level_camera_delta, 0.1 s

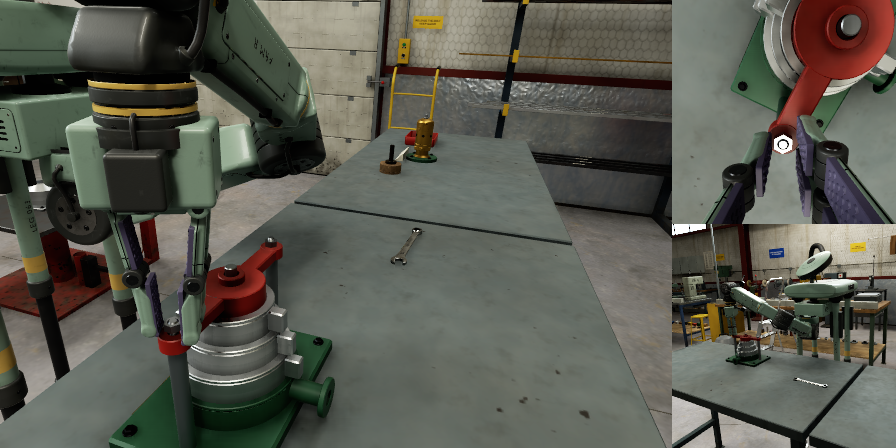R -121 196 285, 0 100 0, 99 0 15, 18. Base. Camera 359, 2 38 92, 100 -4 0

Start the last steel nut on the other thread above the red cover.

R500500500500500500503
